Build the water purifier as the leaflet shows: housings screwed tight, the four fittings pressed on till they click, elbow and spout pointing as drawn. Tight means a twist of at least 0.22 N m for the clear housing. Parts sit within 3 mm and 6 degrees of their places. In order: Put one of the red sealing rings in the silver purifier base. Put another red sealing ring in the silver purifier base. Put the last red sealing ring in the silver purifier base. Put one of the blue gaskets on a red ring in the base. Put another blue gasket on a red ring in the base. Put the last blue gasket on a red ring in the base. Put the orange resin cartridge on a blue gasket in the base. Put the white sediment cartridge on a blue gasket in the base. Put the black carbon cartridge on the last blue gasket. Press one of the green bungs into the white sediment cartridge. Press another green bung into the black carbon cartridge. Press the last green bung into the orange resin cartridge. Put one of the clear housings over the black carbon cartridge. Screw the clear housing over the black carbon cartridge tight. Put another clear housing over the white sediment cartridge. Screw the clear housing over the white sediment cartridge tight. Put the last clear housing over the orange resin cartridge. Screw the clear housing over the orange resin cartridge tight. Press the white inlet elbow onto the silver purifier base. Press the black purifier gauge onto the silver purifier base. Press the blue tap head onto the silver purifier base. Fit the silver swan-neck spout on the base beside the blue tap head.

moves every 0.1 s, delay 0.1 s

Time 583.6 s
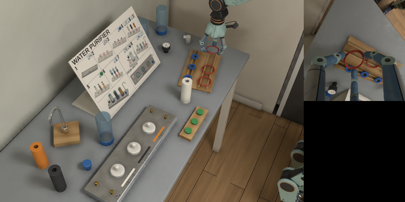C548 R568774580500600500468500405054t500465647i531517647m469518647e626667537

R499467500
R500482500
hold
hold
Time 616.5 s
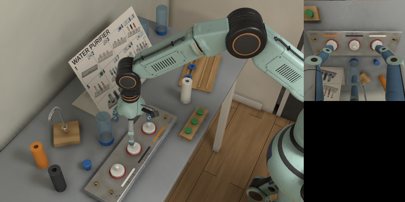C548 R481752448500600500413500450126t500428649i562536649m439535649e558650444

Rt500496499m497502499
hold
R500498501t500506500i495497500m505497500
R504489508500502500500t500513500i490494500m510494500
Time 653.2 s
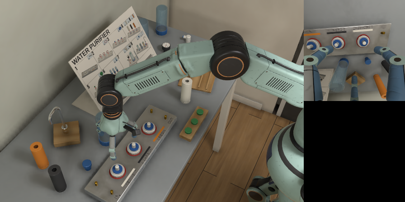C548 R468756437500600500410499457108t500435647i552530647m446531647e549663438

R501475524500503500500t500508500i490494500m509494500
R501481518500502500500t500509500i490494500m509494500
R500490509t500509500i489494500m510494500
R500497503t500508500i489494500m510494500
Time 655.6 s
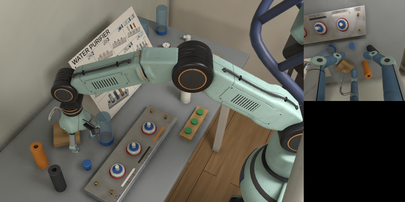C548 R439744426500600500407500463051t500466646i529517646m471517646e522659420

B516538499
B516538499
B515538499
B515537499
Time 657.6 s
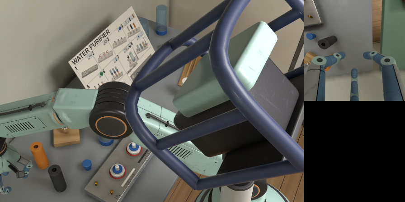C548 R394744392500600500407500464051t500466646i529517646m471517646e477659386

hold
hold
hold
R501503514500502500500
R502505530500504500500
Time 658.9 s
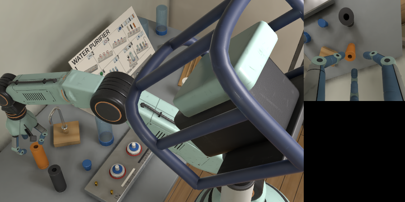C548 R397753433500600499401500487052t500466646i529517646m471517646e476670404

R500513509501502501500
hold
hold
hold
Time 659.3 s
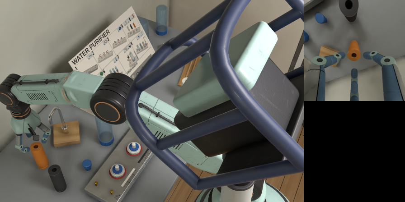C548 R397758436500600500400500490052t500466646i529517646m471517646e475674408

hold
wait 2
R501510500
R501519500
R501523500
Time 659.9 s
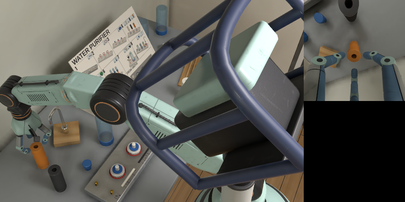C548 R397761436500600500401500490052t500466646i529517646m471517646e475674407

R501522500
R501519500
R500514500
R500508500
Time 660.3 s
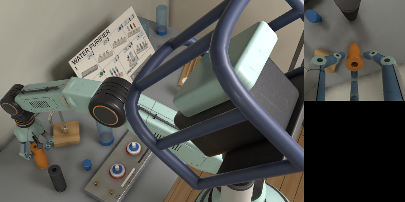C548 R397769436500600500401500490052t500466646i529517646m471517646e474678408

hold
hold
R501500500500500499500t500506500i495497500m504497500
Rt500512500i490494500m510494500
Rt500512500
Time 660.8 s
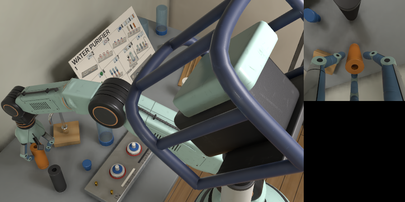C548 R397771436500600500401500490050t500467646i528516646m471517646e473679408

Rt500511500i490495500m510494500
Rt500502499i495497498m504498498
Rt500508495i487493493m512493493
Rt500514492i480488488m520489489
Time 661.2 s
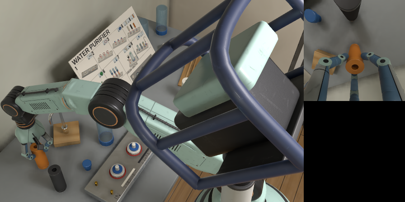C548 R397771436501600500401501490037t500475648i523514648m476514648e473679408

Rt500516492i480488489m521489489
Rt500515493i481489490m520490490
hold
hold
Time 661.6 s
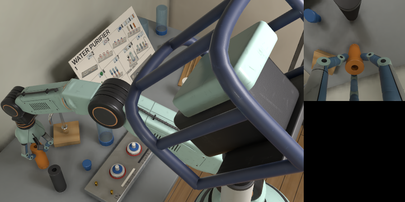C548 R397771436501600500401501490035t500475646i522513646m477513646e473679408

R501485500500499500500
R505470500500498500500
R515463501500497500500
R527464502500496500500
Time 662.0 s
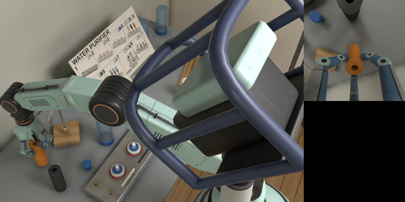C548 R398765436500600500401500489035t500475646i522513646m477513646e475675408

R538469503500495500500
R547477503500495500500
R552484503500495499500
R554490504500494499500
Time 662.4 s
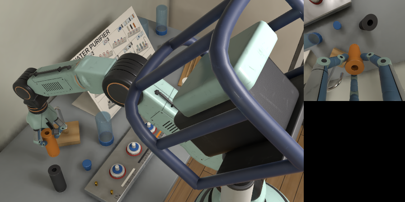C548 R414752438499600500402499482035t500475646i522513646m477513646e487654407

R554493506500494499500
R553494508500494499500
R553495512500494499500
R552495515500494499500
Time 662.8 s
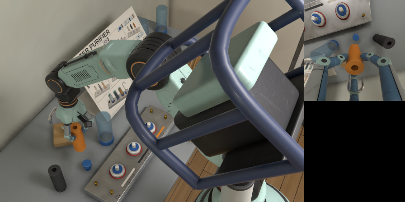C548 R438748440499600501404500473035t500475646i522513646m477513646e502639406

R551495519499494499500
R550495522500494499500
R549495526500494499500
R546495528500494499500
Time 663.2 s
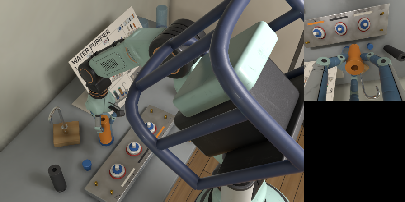C548 R460747448500600500407500464035t500475646i522513646m477513646e514631407

R545495530500494499500t500514494i481488490m521491490
R545496532500494499500
R544499532500495499500
R542502531501496499500
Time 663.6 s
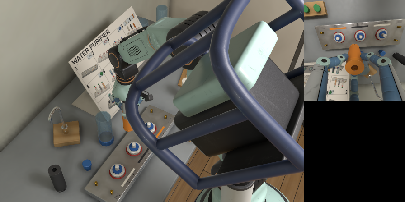C548 R480745461500600500410500455035t500475646i522513646m477513646e523628410

R532509523501496499500
R521515515
R510511508500499500500
hold
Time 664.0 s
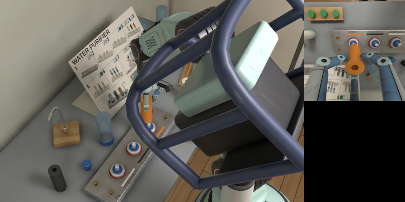C548 R495748471500600500413500451035t500475646i522512646m477513646e527629415

R500500500
hold
hold
hold
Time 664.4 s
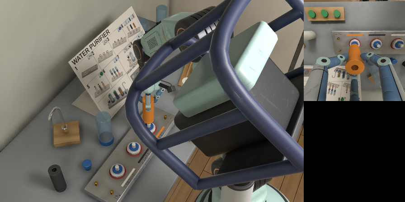C548 R495749472500600500413500450035t500475646i522512646m477513646e527629416

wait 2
R501506498
R502512497501500500500
R502510497
R501505499
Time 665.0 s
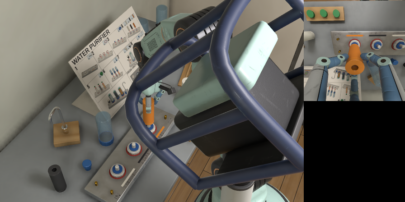C548 R496753471500600501413500450035t500475646i522512646m477513646e526630417

R500505500
R500506500
R500507500
R500507500
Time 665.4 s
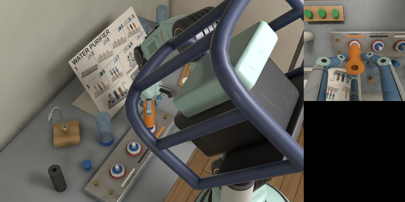C548 R496755471500600501413500450035t500475646i522512646m477513646e526631418

R500507500
R500507500
hold
hold
